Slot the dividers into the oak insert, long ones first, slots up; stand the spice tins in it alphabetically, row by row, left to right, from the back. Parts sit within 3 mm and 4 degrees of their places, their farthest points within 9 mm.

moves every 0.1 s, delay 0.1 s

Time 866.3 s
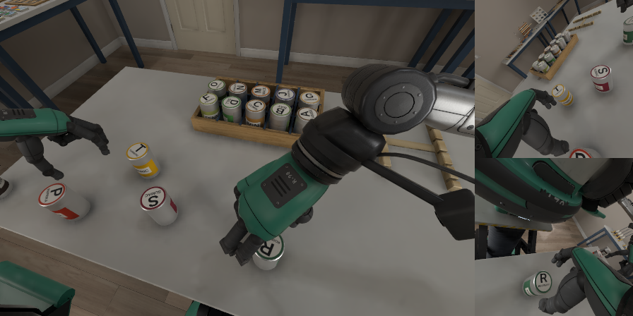C552 R508583276500600500412499453074t515503624i524592625m507591625r490540566l479540559e607542263 L416583312502600499423501436074t515498625i524409625m506409625r490460566l479461560e380529215 E517543

L476500473501515502500e508510483
L483500481500511501500
L490500490
L496501497499502500500
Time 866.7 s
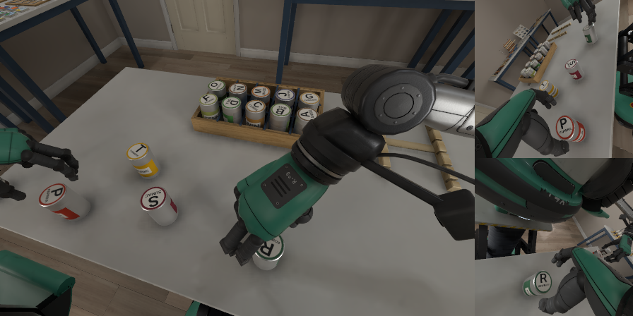C552 R508583276500600500412500453074t515503624i524592625m507591625r490540566l479540559e607543263 L407583302500600501412501452074t515498625i524409625m506409625r490460566l479461560e383532209 E517543

hold
hold
L500505500t500498500i500503500m500503500
L500512500t500496500i500505500m500505500
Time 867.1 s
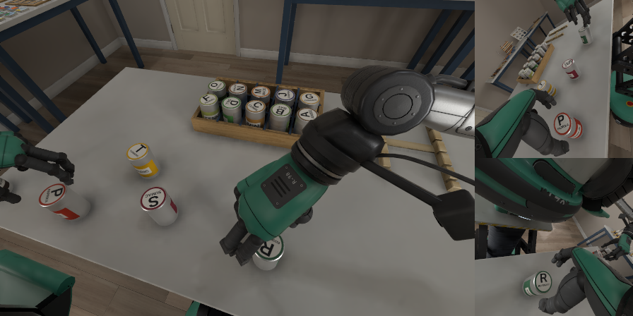C552 R508583276500600500412500453074t515503624i524592625m507591625r490540566l479540559e607542263 L406584301500600501412500453074t515498625i524409625m506409625r490460566l479461560e383532210 E517543

L501518501t500496500i500505500m500505500
L501521501t500496500i500505500m500505500
L500519501t500496500i500505500m500505500
L500514500t500496500i500505500m500505500
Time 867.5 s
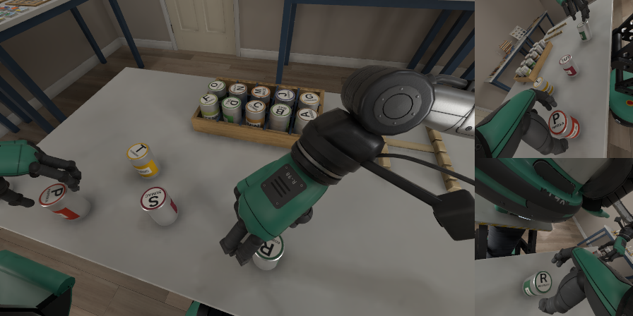C552 R508583276500600500412500453074t515503624i524592625m507591625r490540566l479540559e607542263 L407592302500600500412500453063t515493625i524416625m506415625r490460566l479461560e382533211 E517543

L500507500t500496500i500505500m500505500
Lt500496500i500505500m500505500
Lt500496500i500505500m500505500
Lt500496500i500505500m500505500
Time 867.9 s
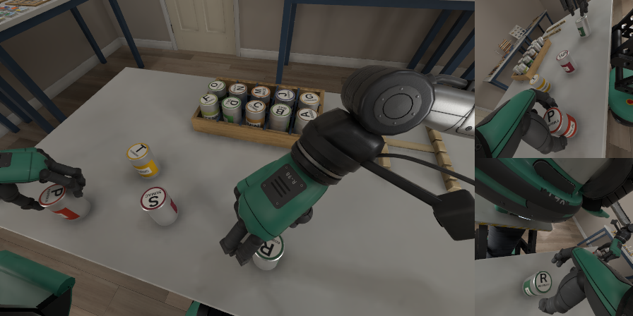C552 R508583276500600500412500453074t515503624i524592625m507591625r490540566l479540559e607542263 L406595302500600500412500453052t515489625i524422625m506421626r490460566l479461560e382533211 E517543

Lt500496500i500505500m500505500
Lt500496500i500505500m500505500
L500498500t500501500i500499500m500506500
L500491500t500495499i499501499m500502499
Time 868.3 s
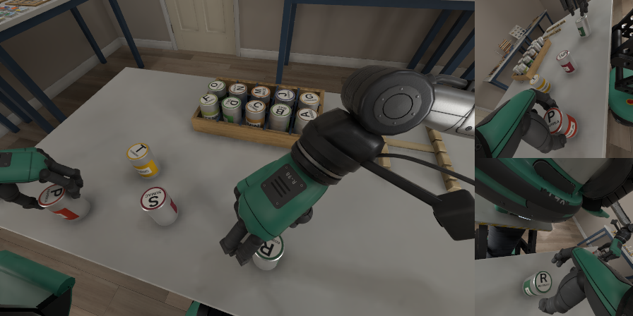C552 R508583276500600500412500453074t515503624i524592625m507591625r490540566l479540559e607542263 L406594302500600500412500453046t515487625i524426626m506426626r490460566l479461560e382533211 E517543

L502482501t501489498i499504499m500503498r500500498l500499498
L511472505500501500500t501483498i499507499m500504498r500500497l501500497
L521466511m500506498l501500497
L532466517500502500500i499509499m500507498r500500497l501500497
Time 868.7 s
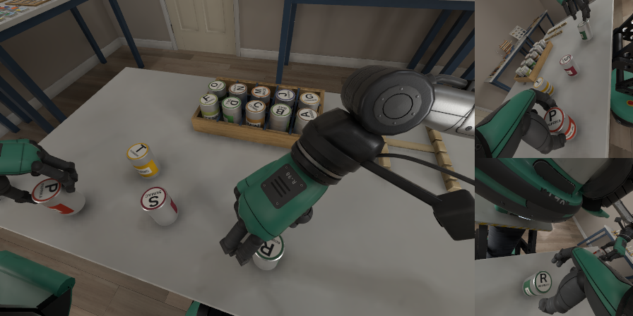C552 R508583276500600500412500453074t515503624i524592625m507591625r490540566l479540559e607543263 L409586303500600501412500453044t515485624i524426625m506427625r490460564l479461557e382531213 E517543

L539469521500502500500r500500497
L542473523500502500500r500500497l500500498
L543476524500502500500t501485498r500500497l500500498
L545483525500503499500e488502548
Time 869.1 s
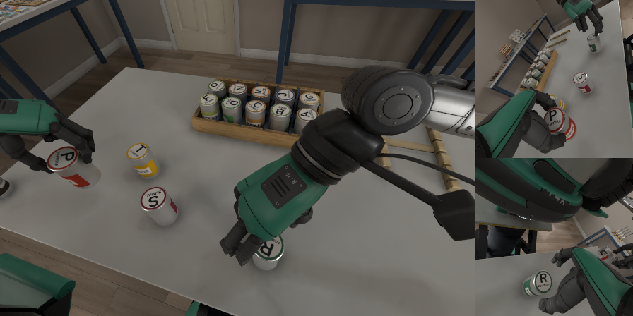C552 R508583276500600500412500453074t515503624i524592625m507591625r490540566l479540559e607542263 L426573312499600500410500456043t515485624i524426625m506427625r490460560l479461554e376529228 E517543

L547490526500503499500r500499497l500499498
L548495527
L549497527501502500500
L548498527501503500500r499499499l500499499
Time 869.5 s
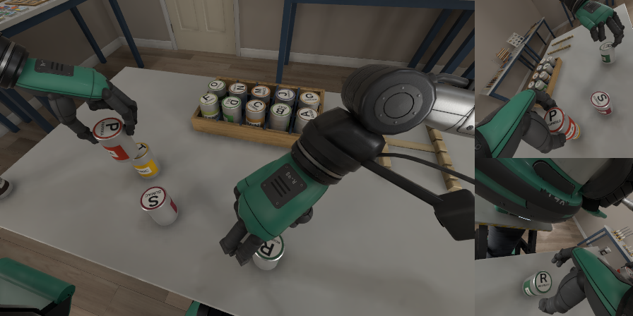C552 R508583276500600500412500453074t515503624i524592625m507591625r490540566l479540559e607542263 L446569323500600500409500459043t515485624i524426625m506427625r491459557l479460552e374530253 E517543

L548498527501503499500
L548498527500502499500
L548498527501502500500r500499499l500499499
L548498527501503500500
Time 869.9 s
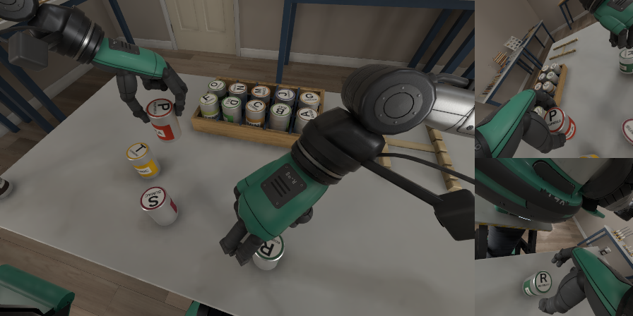C552 R508583276500600500412500453074t515503624i524592625m507591625r490540566l479540559e607542263 L467568335500600499407500463043t515485624i524426625m506427625r490458557l478459551e381535279 E517543

L548498527501503500500
L548498528501502500500e535506546
L547498528501502500500
L547498528501503500500
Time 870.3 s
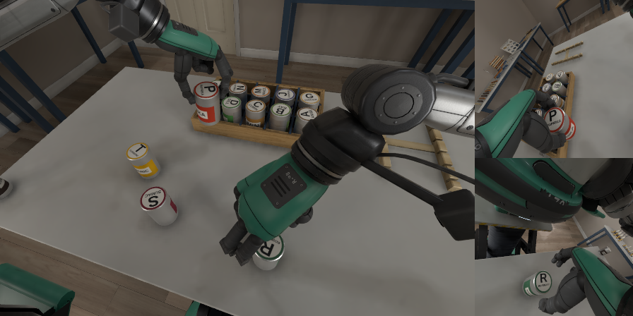C552 R508583276500600500412500453074t515503624i524592625m507591625r490540566l479540559e607542263 L488568346500600500406500467043t515485624i524426625m506427625r490458556l478458551e397539300 E517543

L547499527
L547500528501502500500
L547500528501503500500
L548500528501503499500
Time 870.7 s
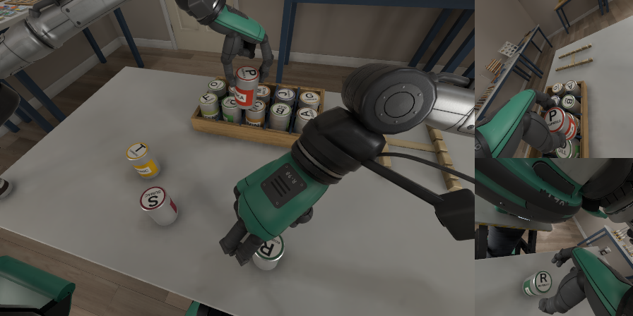C552 R508583276500600500412500453074t515503624i524592625m507591625r490540566l479540559e607542263 L508567358500600499404500470043t515485624i524426625m506427625r490458556l478458551e417540313 E517543

L547499528501502499500e552493518
L547499528501502500500
L547499529502503500500
L546500528
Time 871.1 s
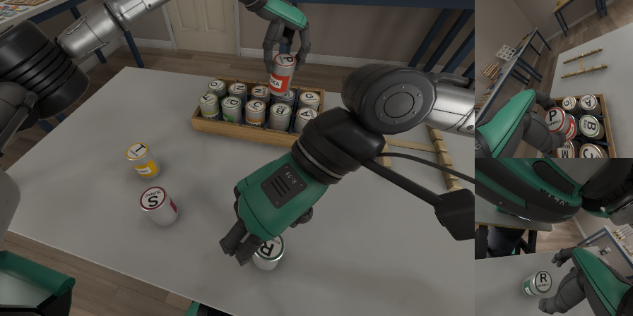C552 R508583276500600500412500453074t515503624i524592625m507591625r490540566l479540559e607542263 L529567369501600499403500474043t515485624i524426625m506427625r490458556l478458551e442537319 E517543

L542499527501502500500
L533499522501502500500
L522499515
L510499509
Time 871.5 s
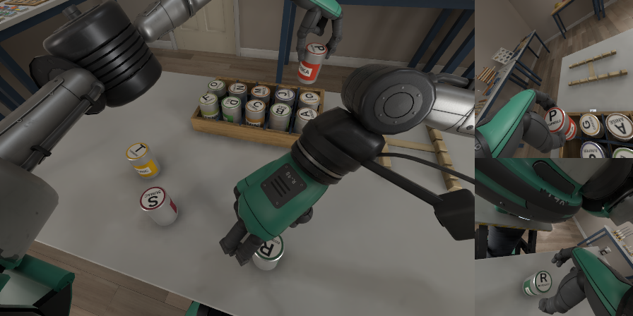C552 R508583276500600500412500453074t515503624i524592625m507591625r490540566l479540559e606542262 L546567378501600498403500478043t515485624i524426625m506427625r490458556l478458551e466533316 E517543

L501499504502500500500
L498499502
hold
hold
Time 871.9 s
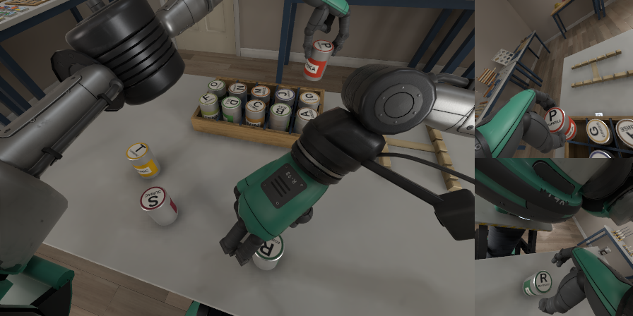C552 R508583276500600500412500453074t515503624i524592625m507591625r490540566l479540559e607542263 L548567380501600500403501478043t515485624i524426625m506427625r490458556l478458551e468533316 E517543

R501506499t500502500i500496500m500497500 L500499502497500498500
R501512498t500505500i500494500m500495500 L499501503494500497500
R501519498i500494500m500495500e502506497 L499507503493500496500
R501523499t500504500i500494500m500495500e501507497 L500515502493500496500e531495488
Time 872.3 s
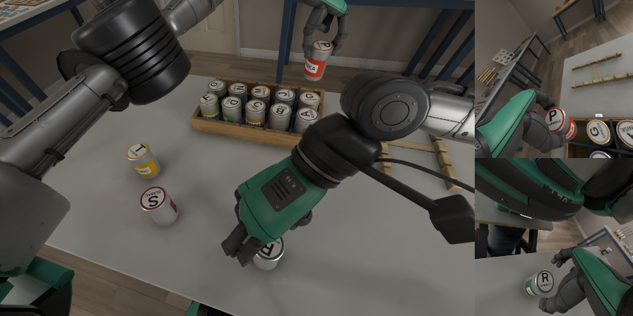C552 R508586276500600500412500453067t515505624i524587625m507588625r490540566l479540559e607544262 L548568380504600494403503477043t515485624i524426625m506427625r490458556l478458551e473532314 E517543

R501520500t500504500i500494500m500495500e500507497 L500530502495500498500e519506491
R501514500t500504500i500494500m500495500 L500543499e500519501
R500508500t500504500i500495500m500495500 L498546501e492525504
Rt500504500i500495500m500495500 L499538501e498519500
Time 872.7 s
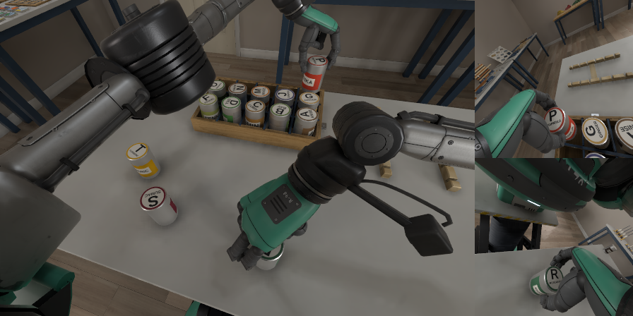C552 R509594276500600499412499453056t515510624i524580625m507582625r490540566l479540559e607547261 L547582381506599488403504477043t515485624i524426625m506427625r490458556l478458551e477538313 E517543

Rt500504500i500495500m500495500 L500528500e503512498
Rt500504500i500496500m500495500 L500517499e505506497
Rt500504500i500496500m500495500 L500507499
Rt500499500i500501500m500495500
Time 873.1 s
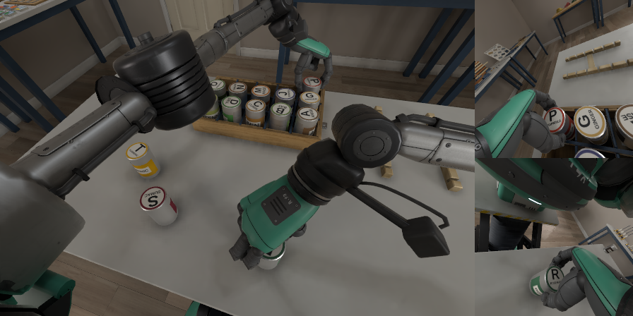C552 R509594276500600500412500453047t515514625i524575625m507575625r490540566l479540559e607547261 L547593381507599488403504477043t515485624i524426625m506427625r490458556l478458551e478541312 E517543

Rt500501500i499500500m500499500
Rt500507499i500498500m500498499r500500499l500500499
Rt501514498i500494499m500496498r500500497l500500497
Rt501516498i500493499m500494498 L501501499
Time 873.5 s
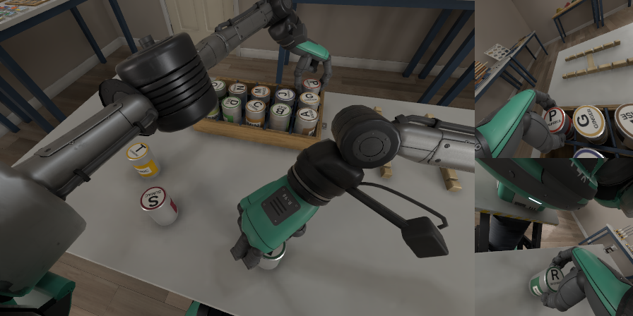C552 R509594276500600500412500453045t515514624i524575625m507574625r490540565l479540559e607547261 L547593381506599488403504477043t515485624i524426625m506427625r490458556l478458551e478541312 E517543

Ri499493499r500500497l501500497
Rt501515498i499492499m499492498r500500497 L501501499
Rl501501498
Rr500500497l500500498
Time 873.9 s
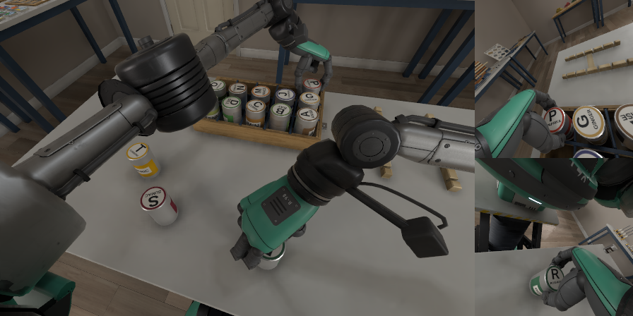C552 R509594276500600500412500453043t515516624i524574625m506574625r490540561l479540555e607547261 L548593380506599489403504477043t515485624i524426625m506427625r490458556l478458551e478541312 E517543

Rl500500498
Rr500501497l500500498 L500502500t500489499i500506499m500504500r500499500
Lt500496500i500502500m500502500
Lt500501500i500499500m500499500r500501500
Rr500501498l500501499 Lt500501500r500501500
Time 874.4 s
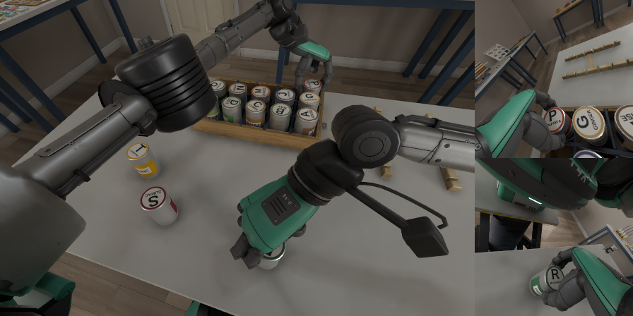C552 R509594276500600500412500453043t515516624i524574625m506573625r490541558l479540553e607547261 L548593380507599489403504477045t515486624i524426626m506426625r490457556l478458551e478541312 E517543

L500502500t500502500i500498500m500498500
Lt500502500i500497500m500498500
Rt500515498r499501499l500501499 L500498500t500505500i500493500m500493500r500500501l500501501
L500492500t500509500i500488500m500487500r500502503
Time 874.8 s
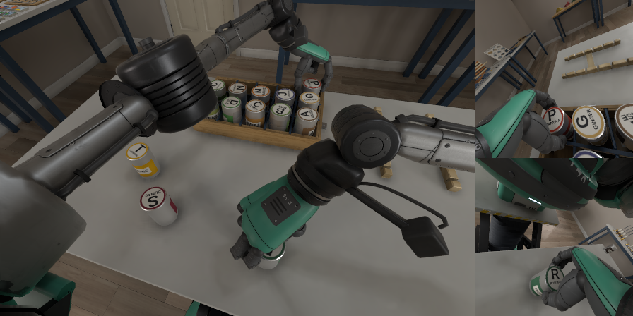C552 R509594276500600500412500453043t515516624i524574625m506573625r490542556l478541551e607547261 L548593380506599488403504477052t515489624i524422626m506423625r490458556l478458551e478541312 E517543

L500484500t500510500i500487500m500486500r500501506l501502505
L499476499t500506500r500501504l501501504
L498474498r500500503l501501506
L494480495500501500500r500500502
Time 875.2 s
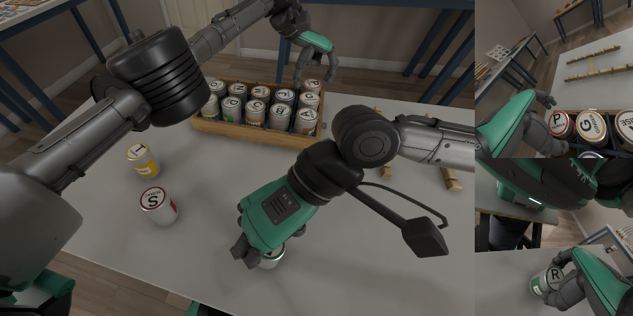C552 R509594276500600500412500453043t515516624i524574625m506573625r490542556l478542551e607547261 L548585380506599489403504477074t514498625i524409626m506409625r490460561l479460556e474539314 E517543

L489489490499503500500r500500502l500501504
L478497481498506500500r500500502l500500502
L469500472498508500500r500500502l500500501e440514509
L462501466498509500500r500500502e437512505
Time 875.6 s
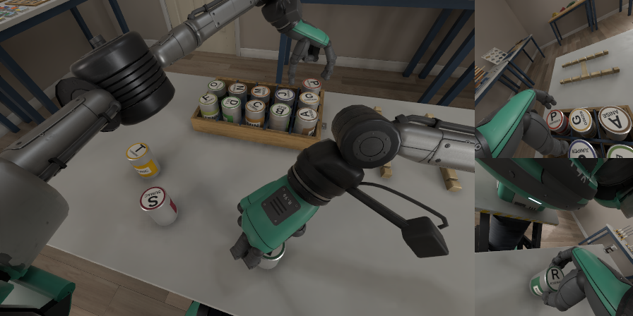C552 R509594276500600500412499453043t515516624i524574625m506573625r490542556l478542551e607547261 L539582373505599487401503485074t514498625i524409626m506409625r490460564l479461560e455544318 E517543

L460500463497510500500r500500502e443511499
L460500462497511500500e449510495
L460500463497511500500e453508492
L459500463496510501500e457506489
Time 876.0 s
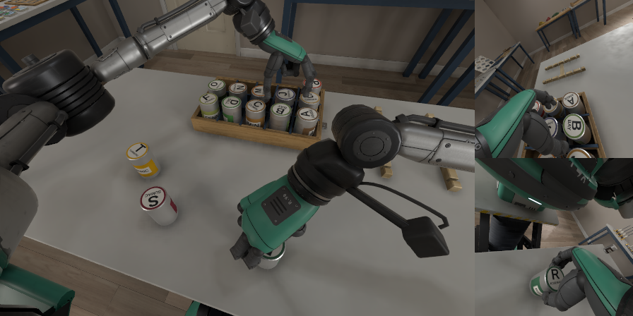C552 R509594276500600500412499453043t515516624i524574625m506573625r490542556l478542551e607547261 L522582357503599484400503499074t515498625i524409626m506409625r490460566l479461560e432547317 E517543

L459500463496510501500e459505487
L460500463497511501500e461503485
R500498499 L460501464497511501500e463502483
R500490500t502515498i499492499m501493499r500501500 L460500464497511501500e464500481
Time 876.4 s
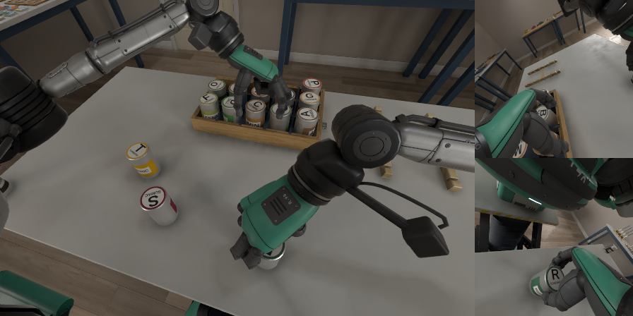C552 R509594276500600499412499453043t515516624i524574625m506573625r490542556l478542551e607547261 L505582341499598480401502514074t515498625i524409626m506409625r490460566l479461560e414549310 E517543

R500482502 L460500463497511501500e466499480
R503476512500504500500 L460500463497510501500e467497478
R506473525500510500500 L460500464497510501500e468494476
R509477538500515500500 L460501464497511501500
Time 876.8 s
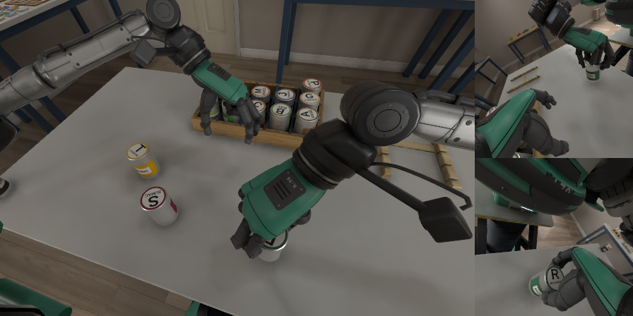C552 R510585281500600500409499459043t515515624i524574626m507573626r490543556l478542551e608542261 L488583326495597478404501528074t515498625i524409626m506409625r490460566l479461560e399548301 E517543

R510482547500518500500 L460500464497511501500
R511485551499519500500 L460500464497510502500
R511485551500519500500e498490504 L460500464497510502500
R511484550500520500500e497488505 L461500465497510501500
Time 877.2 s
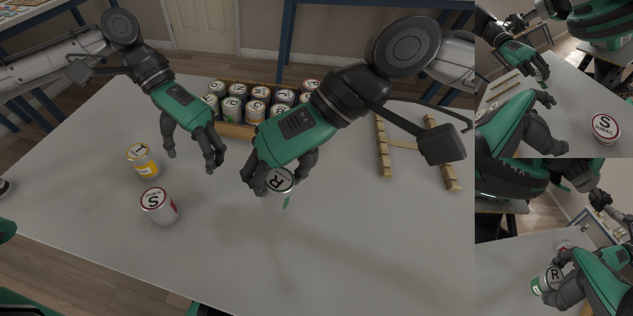C552 R514578302499600499401499485043t515515624i524574626m507573626r490543556l478542551e607539262 L470583310489596476409500542074t515498625i524409626m506409625r490460566l479461560e387543288 E517543

R512484550501520500500e494489507 L464500467498510501500
R511484551501519500500e492490508 L472500474498508501500
R511485551501519500500e490490510 L480500482498505501500
R511486551500520500500e488490511 L490500491499503501500
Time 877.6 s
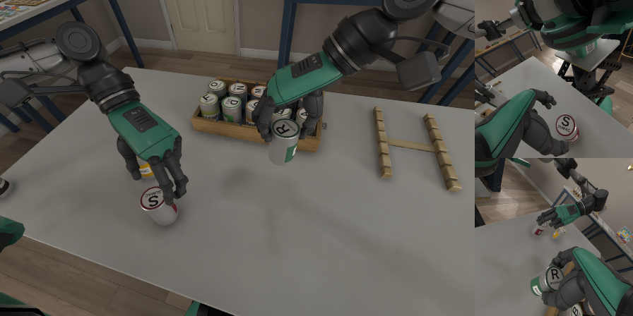C552 R519571324499600499401499514043t515515624i524574626m507573626r490543556l478542551e604535266 L458583299485596475415500552074t515498625i524409626m506409625r490460566l479461560e380537276 E517543

R511488551500520500500e487490511
R511490551501520500500e484490514 L500499501
R511495551501519500500e483493513
R511497551501519500500
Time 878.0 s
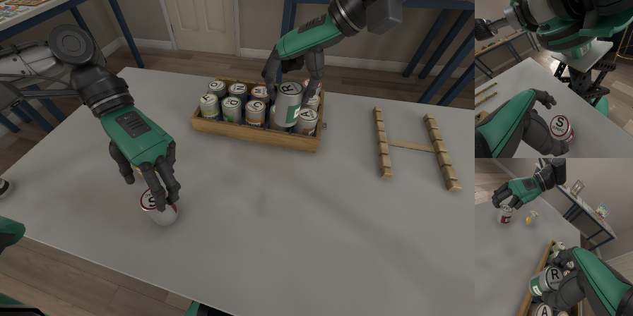C552 R524568345499600499409500542043t515515624i524574626m507573626r490543556l478542551e597531272 L457583298484596475415500553074t515498625i524409626m506409625r490460566l479461560e380537276 E517543

R511498551500520500500
R511500550500520499500
R510500551501519499500
R510500550501519499500
